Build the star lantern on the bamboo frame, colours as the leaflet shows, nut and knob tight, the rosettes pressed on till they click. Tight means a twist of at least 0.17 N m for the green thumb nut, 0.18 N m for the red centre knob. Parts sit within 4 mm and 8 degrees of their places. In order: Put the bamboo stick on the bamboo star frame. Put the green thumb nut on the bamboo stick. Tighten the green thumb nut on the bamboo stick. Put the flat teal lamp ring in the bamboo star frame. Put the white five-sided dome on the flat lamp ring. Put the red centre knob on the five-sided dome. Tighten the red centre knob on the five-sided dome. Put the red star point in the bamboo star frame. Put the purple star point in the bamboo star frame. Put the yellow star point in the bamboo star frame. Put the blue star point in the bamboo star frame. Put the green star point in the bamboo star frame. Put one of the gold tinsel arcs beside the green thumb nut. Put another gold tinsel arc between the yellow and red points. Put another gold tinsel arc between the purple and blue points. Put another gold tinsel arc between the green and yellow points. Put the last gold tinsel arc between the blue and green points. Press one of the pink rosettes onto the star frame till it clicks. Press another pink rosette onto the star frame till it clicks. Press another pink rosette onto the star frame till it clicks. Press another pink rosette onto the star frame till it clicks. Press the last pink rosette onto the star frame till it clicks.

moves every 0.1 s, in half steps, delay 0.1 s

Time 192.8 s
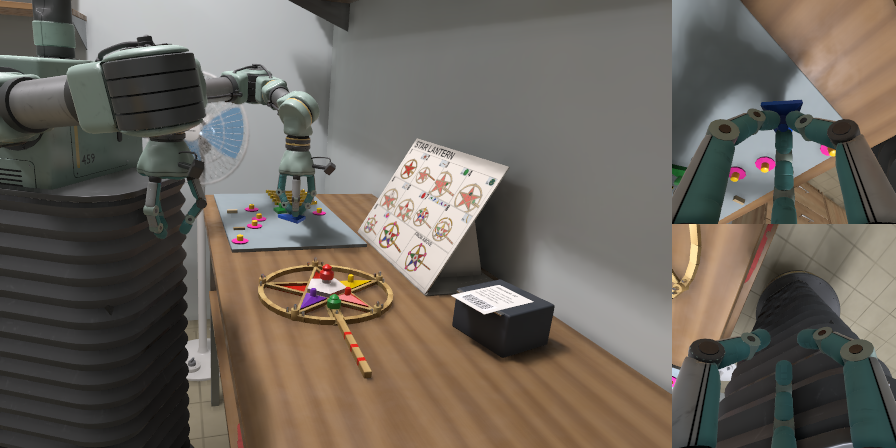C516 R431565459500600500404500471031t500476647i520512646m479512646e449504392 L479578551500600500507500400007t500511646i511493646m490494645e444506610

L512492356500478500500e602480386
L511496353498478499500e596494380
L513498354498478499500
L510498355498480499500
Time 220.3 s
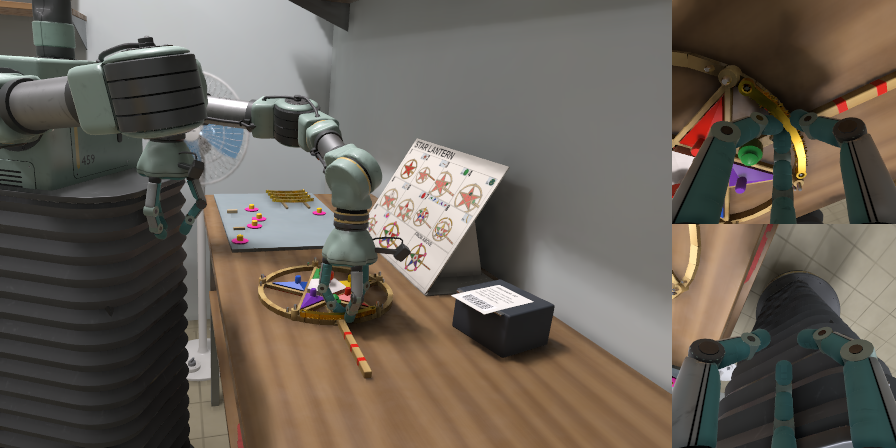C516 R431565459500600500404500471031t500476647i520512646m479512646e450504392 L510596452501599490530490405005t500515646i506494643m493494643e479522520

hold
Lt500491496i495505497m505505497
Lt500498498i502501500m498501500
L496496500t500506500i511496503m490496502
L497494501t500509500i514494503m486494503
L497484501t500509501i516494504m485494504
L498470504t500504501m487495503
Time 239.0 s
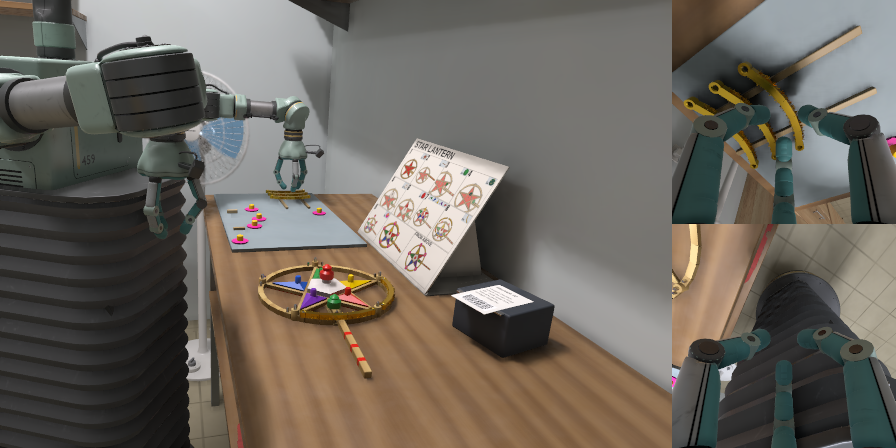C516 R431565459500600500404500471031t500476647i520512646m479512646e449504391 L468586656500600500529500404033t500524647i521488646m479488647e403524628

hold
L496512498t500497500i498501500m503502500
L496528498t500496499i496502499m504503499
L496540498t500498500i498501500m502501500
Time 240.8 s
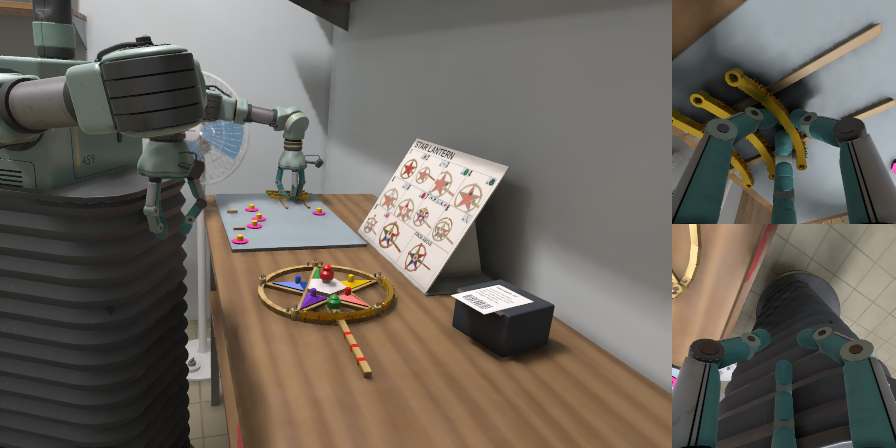C516 R431565459500600500404500471031t500476647i520512646m479512646e449504391 L468594656500600500529500404014t500515647i513492647m487492647e404524628

Lt500491494i488508492m511507492
L496494498t500491495i491507494m509507494
L497492496t500490496i493507495m507506496
L497480496
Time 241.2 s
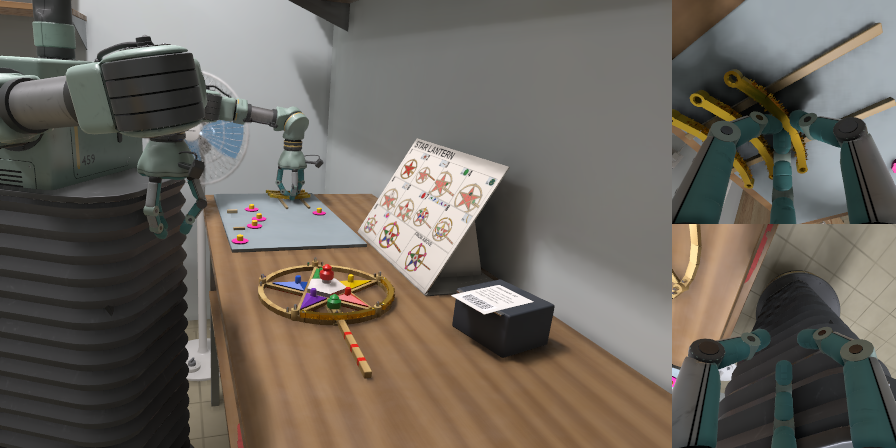C516 R431565459500600500404500471031t500476647i520512646m479512646e449504391 L468594656500600500529500404006t500514645i507494643m493494643e404524628

L498468495
L498448481500504500500
L497436461499508502500e487502500
L500434424499514502500e486508502
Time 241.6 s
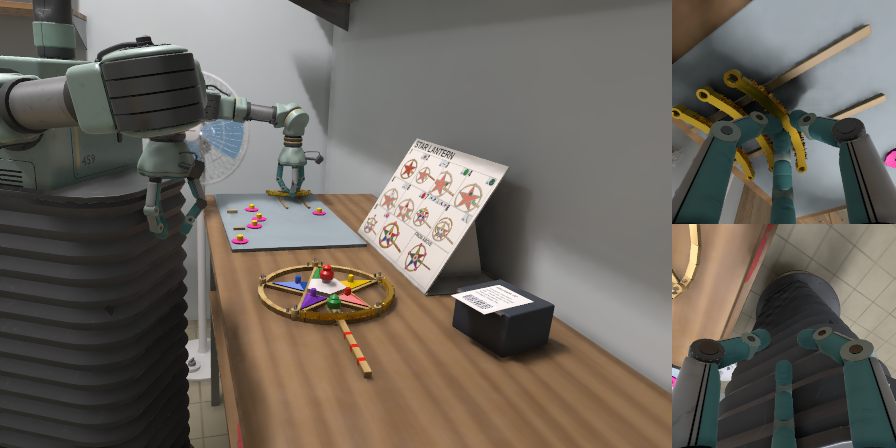C516 R431565459500600500404500471031t500476647i520512646m479512646e449504391 L468590656500600500529500404005t500514646i507494643m494494643e403524628

L502442394499520502500
L503462369499526502500
L503478360499528502500
L502490358496530503500
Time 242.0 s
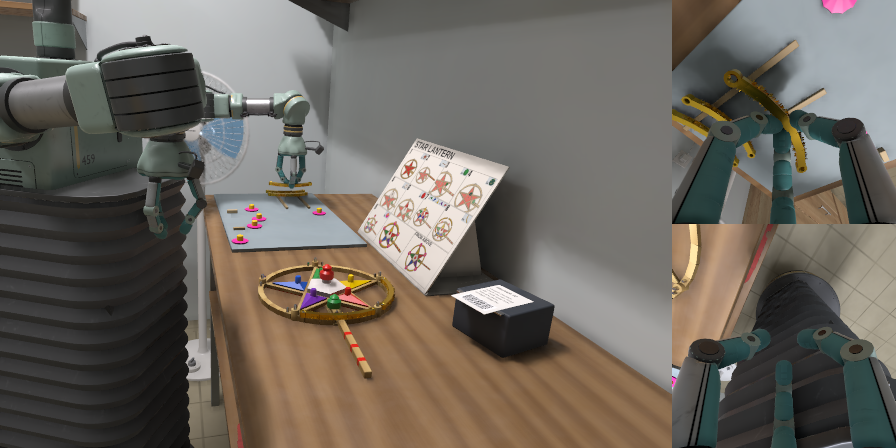C516 R431565459500600500404500471031t500476647i520512646m479512646e449504391 L469581640500600500519500402005t500514646i507494643m494494643e399525629

L503494356496530503500e521494497
L501496355496530503500e531496496
L501498355496528503500
L503496356496528503500
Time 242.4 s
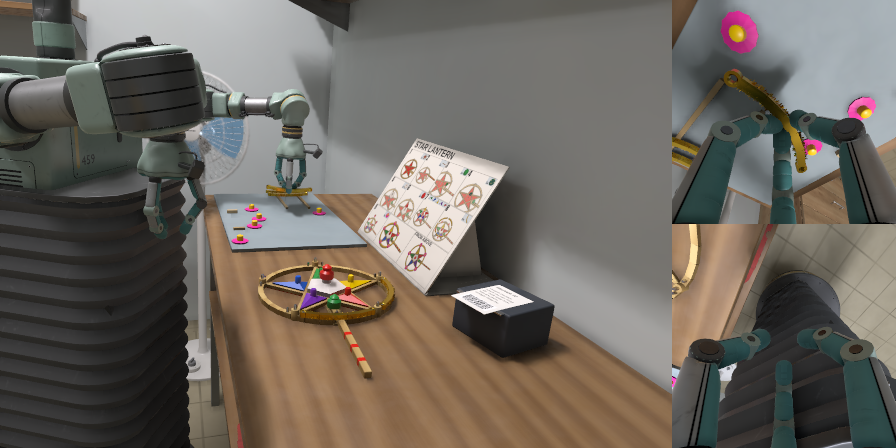C516 R431565459500600500404500471031t500476647i520512646m479512646e449504392 L469580616498600500501500400005t500514646i507494643m494494643e401524629

L503496356496528503500
L503498356497530501500
L503498356496530500500
L503498356496530500500
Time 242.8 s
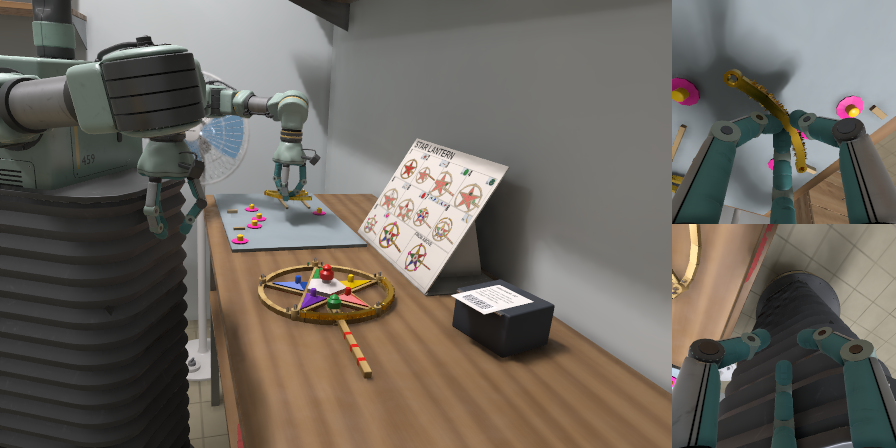C516 R431565459500600500404500471031t500476647i520512646m479512646e449504392 L470580592496600499485499401005t500514646i507494643m494494643e410520627

L503496356495528502500
L503496356495528502500e609454452
L503496356495528502500
L503496356496528500500
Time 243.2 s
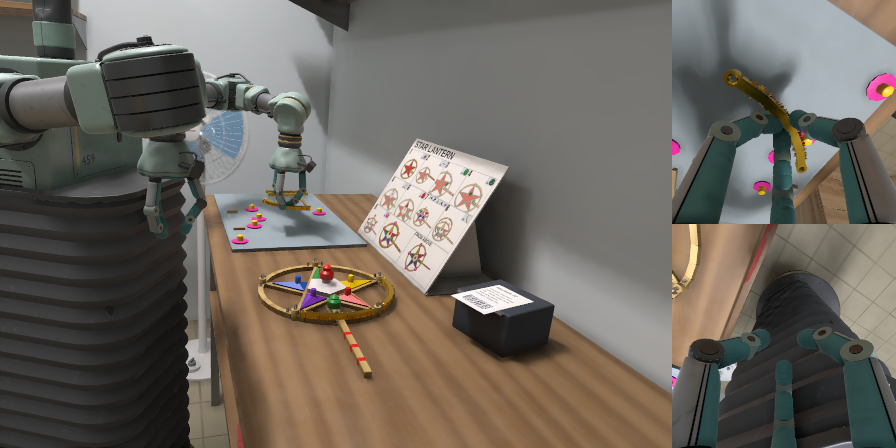C516 R431565459500600500404500471031t500476647i520512646m479512646e449504392 L471580568495600498468497405005t500514646i507494643m494494643e427514621

L503496356496528500500
L503496356496530500500
L503498356495530502500
L503498356496530500500
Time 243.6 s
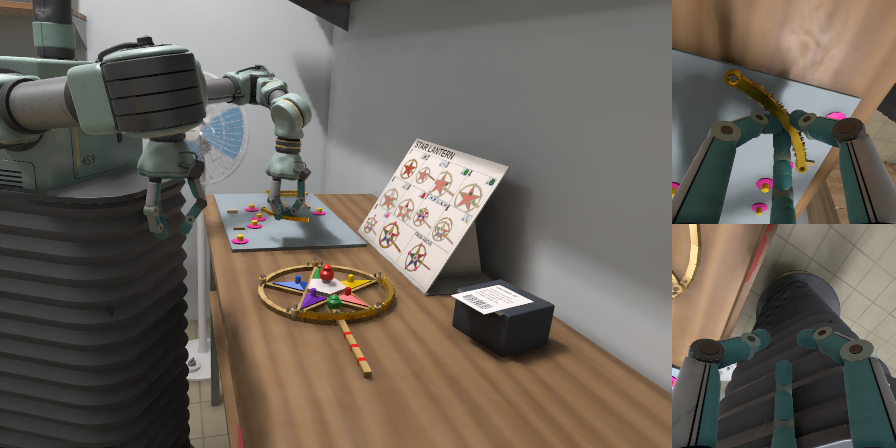C516 R431565459500600500404500471031t500476647i520512646m479512646e449504392 L471580544494600497453495412005t500514646i507494643m494494643e447507608

L503498356496528500500
L503496356496528500500
L501496355495528502500e582492369
L501496355495528502500
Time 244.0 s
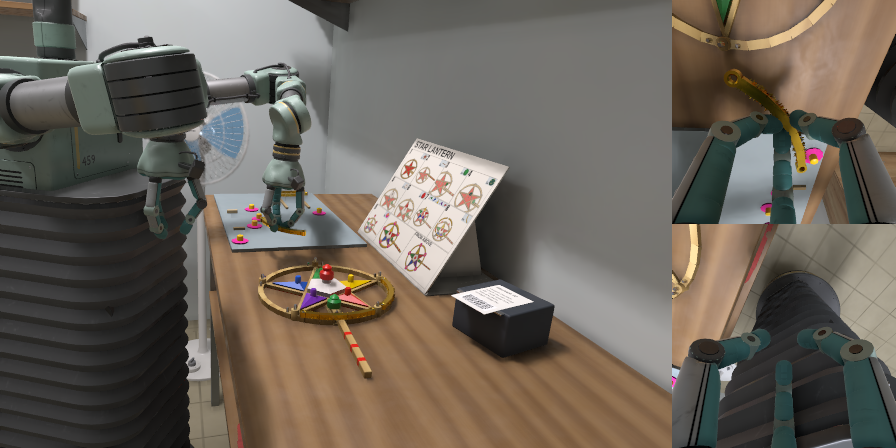C516 R431565459500600500404500471031t500476647i520512646m479512646e450504392 L472580520493600497438493422005t500514646i507494643m494494643e464506589

L503498356496530500500
L502498358496530500500
L502500358496528500500
L502506358496528500500
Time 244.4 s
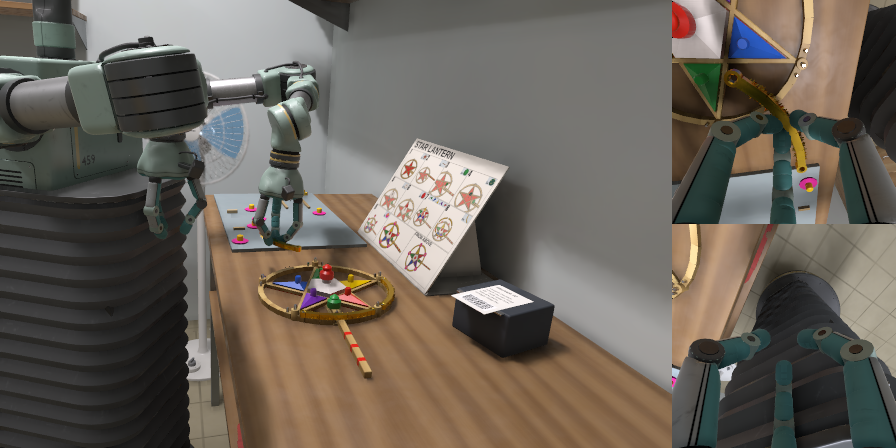C516 R431565459500600500404500471031t500476647i520512646m479512646e450504392 L473580495492600496426491434005t500514646i507494643m494494643e475504566

L503518365496526500500
L502534389496522500500
L500550420496516500500
L498554454496510498500
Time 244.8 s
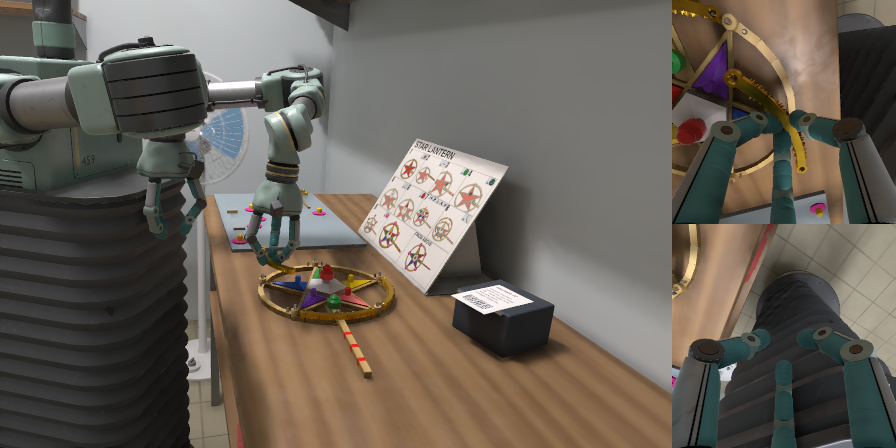C516 R431565459500600500404500471031t500476647i520512646m479512646e450504392 L473583472490599495416489446005t500514646i507494643m494494643e480507543

L498548477498506499500
L499528493
hold
hold
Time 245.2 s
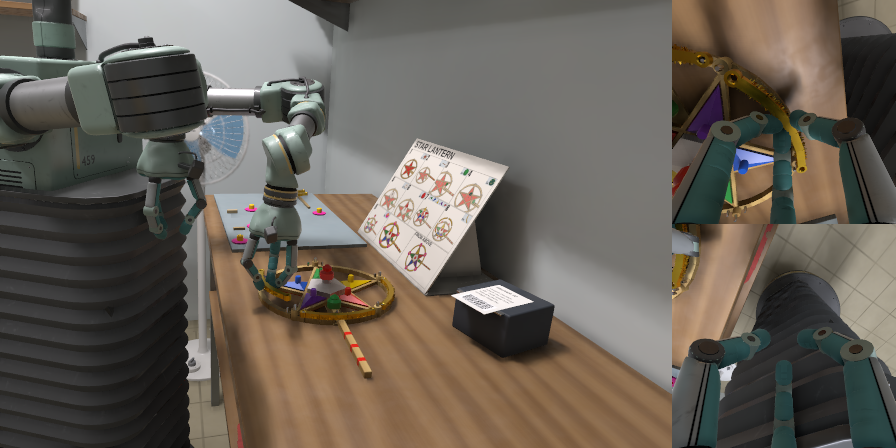C516 R431565459500600500404500471031t500476647i520512646m479512646e450504392 L473591466490599495414489450005t500514646i507494643m494494643e481513536

hold
hold
hold
L498498504
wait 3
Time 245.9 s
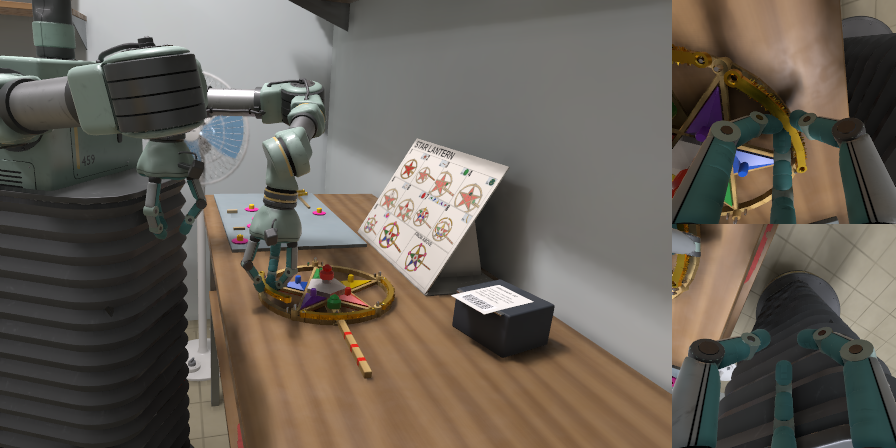C516 R431565459500600500404500471031t500476647i520512646m479512646e450504392 L474592466490599495414489450005t500514646i507494643m494494643e481513537

L499500502
L499502502499500502500
L499506502498498504500
L497508501500498504500
L497510501500498504500
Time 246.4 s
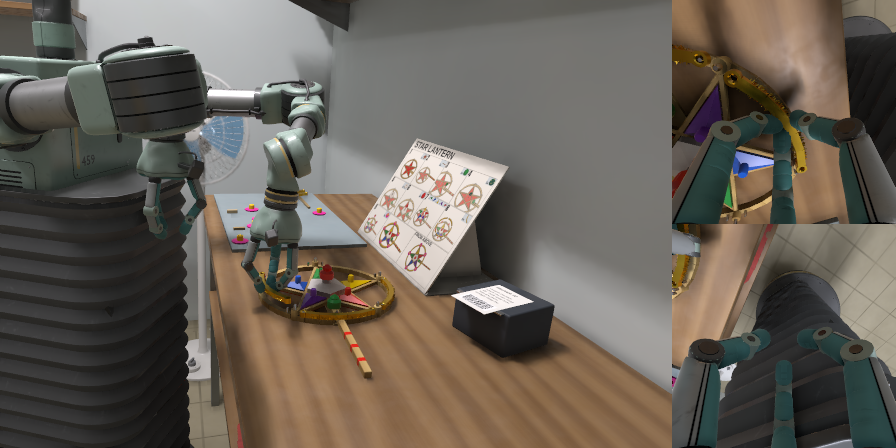C516 R431565459500600500404500471031t500476647i520512646m479512646e450504392 L474592466489599494414488450005t500514646i507494643m494494643e481514537

L497510501
L499510502
L499510502
L499510502
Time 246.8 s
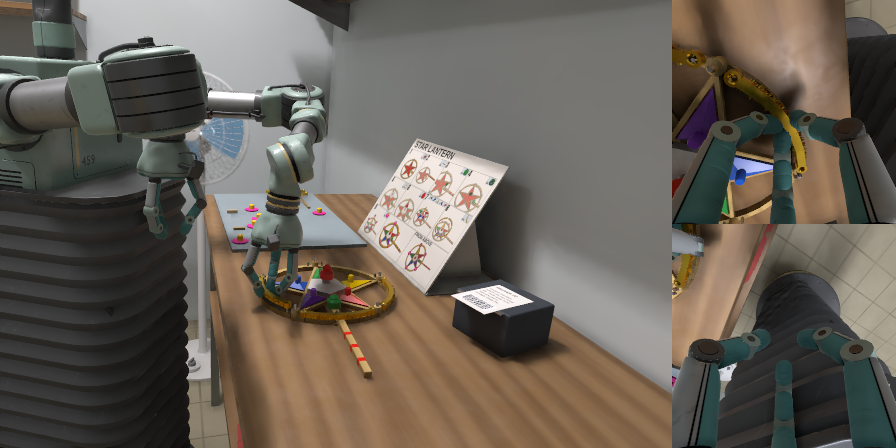C516 R431565459500600500404500471031t500476647i520512646m479512646e450504392 L474595466487599494415486450005t500514646i507494643m494494643e481516537

L497510501
L497510501
hold
L497504501
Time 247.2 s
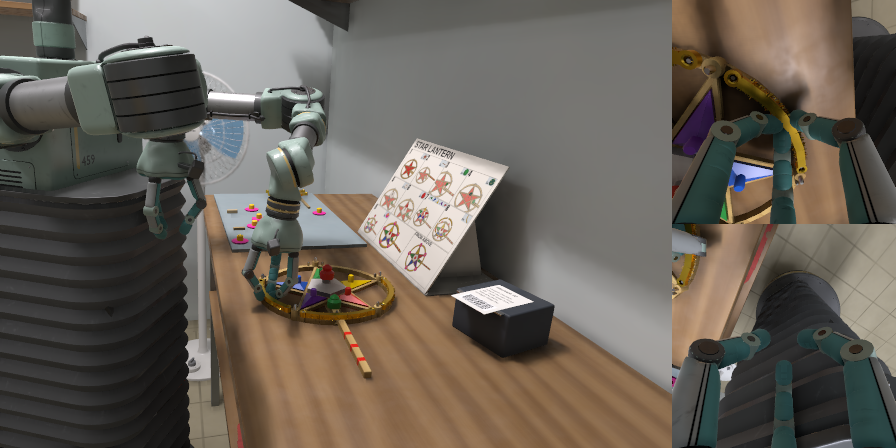C516 R431565459500600500404500471031t500476647i520512646m479512646e450504392 L474596466487599494415486450005t500514646i507494643m494494643e481517537

L497498501
hold
hold
hold
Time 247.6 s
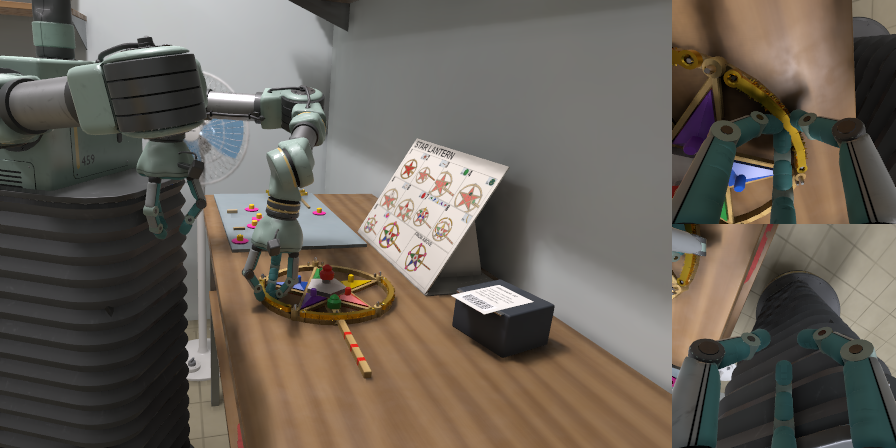C516 R431565459500600500404500471031t500476647i520512646m479512646e450504392 L474596466487599494415486450005t500514646i507494643m494494643e481517537

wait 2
Lt500494497i496503498m503503498
L497496501500502500500t500499500i499500500m500501500
L497496501500500500500t500501500i501499500m499499500
L497494501t500502500i503499500m498499500
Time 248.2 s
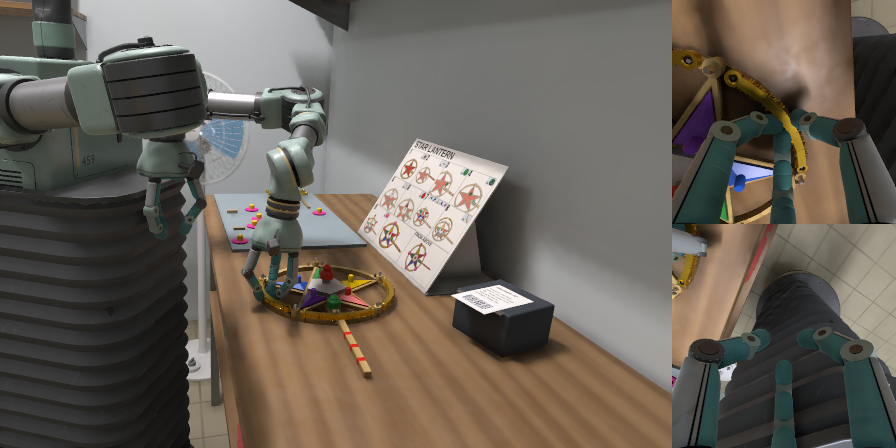C516 R431565459500600500404500471031t500476647i520512646m479512646e450504392 L474596466487599494415486450007t500516647i507494644m493494644e481517537

L497484501t500503500i504499500m497498500
L498470504t500507500i508496501m492496501
L497446510500498500500t500507500i509496502m490496502
L496430525501494498500i508496502m491497502
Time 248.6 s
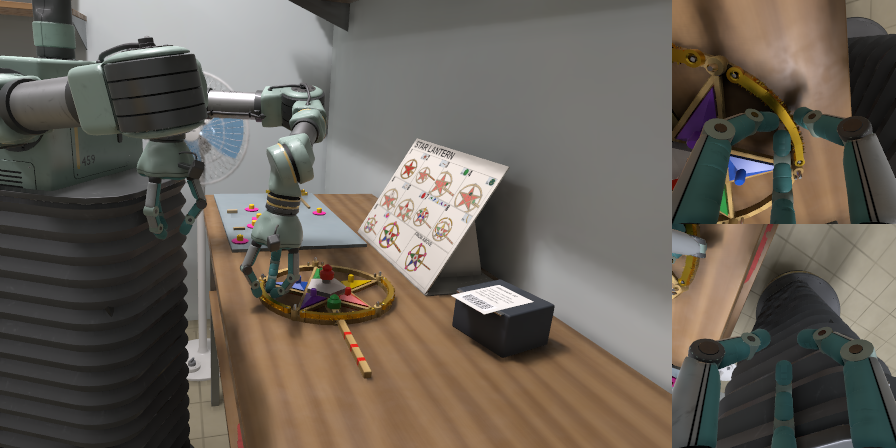C516 R431565459500600500404500471031t500476647i520512646m479512646e450504392 L474594467487599494415486450018t500521647i513491644m488491644e481516537

L495424558503488499500i506498502m494498502
L494432593503482499500
L493452622504478500500m498499501
L493472635504474500500
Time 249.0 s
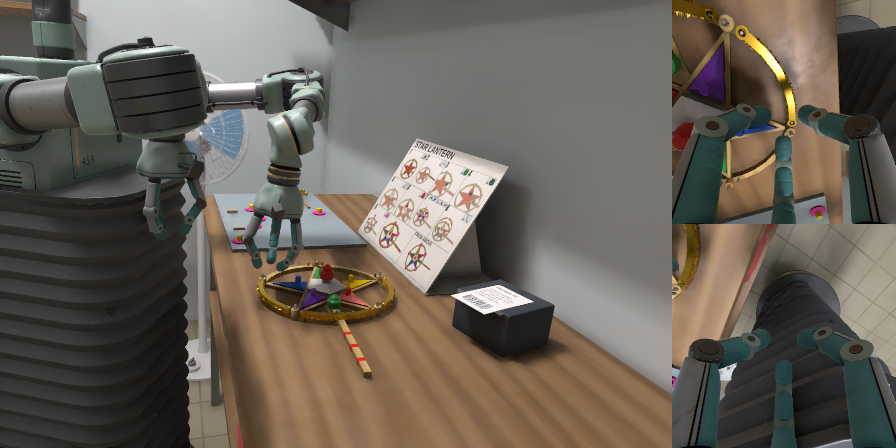C516 R431565459500600500404500471031t500476647i520512646m479512646e450504392 L473582477488599494419487443030t500524647i520488646m481488646e480508546

L491488639504474500500
L493494640504474500500m499500500
L491496639505474498500i501500500
L490498640505474498500
